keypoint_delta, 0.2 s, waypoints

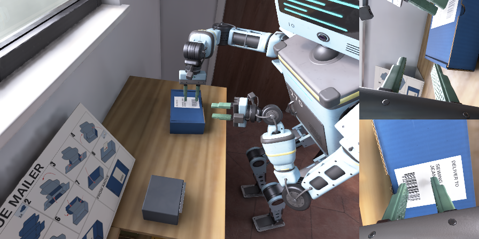R 77 624 782, 1 97 -25, -100 0 -3, 38. L 163 581 653, -94 20 28, 20 98 -6, 43. Base. Camera 719, 3 70 72, 100 -4 0

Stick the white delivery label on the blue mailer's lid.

R499451525512500501488500500 L500500500504516499497482501 B500500500
